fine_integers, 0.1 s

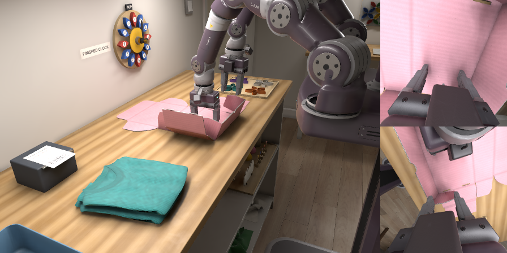R 409 -105 113, 7 1 -100, 99 -12 7, 50. L 463 11 15, 0 -6 -100, -100 2 0, 74. Base. Camera 46 940 492, 41 -80 -43, -89 -45 -3
40919,-10545,11273,23197,20565,844,5010,46338,1130,1544,21676,-22172,615,7428,0,0,0

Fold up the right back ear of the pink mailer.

44647,-12280,11182,25996,17339,722,6009,46223,1117,592,21621,-22079,608,7522,-9,-3,-1
